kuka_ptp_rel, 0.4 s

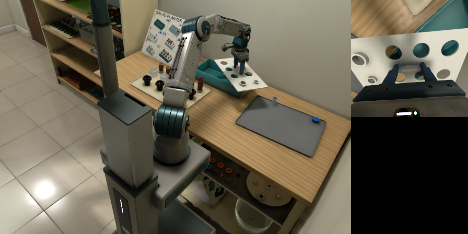R joints -28 50 -36 69 25 62 27, 710 79 152, 12 -7 -99, 55 84 0, 60. Torso joints 515. Base. Camera -504 -473 906, 59 47 -66, 65 -76 4

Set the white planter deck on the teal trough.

PTP_REL {A1 0.65, A2 1.40, A3 5.10, A4 -5.26, A5 -1.97, A6 0.97, A7 -11.68}
GRIP(49.6)
